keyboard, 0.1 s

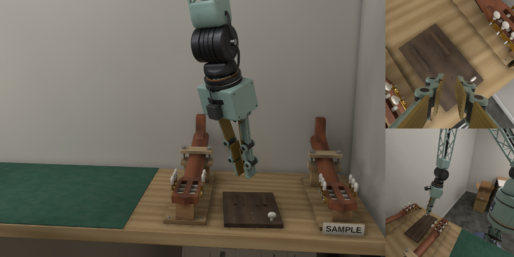R 136 369 1296, 25 94 24, 66 1 -75, 24. Camera 513, 0 20 98, 100 -1 0

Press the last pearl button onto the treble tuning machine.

> d8 f2 s4 e4
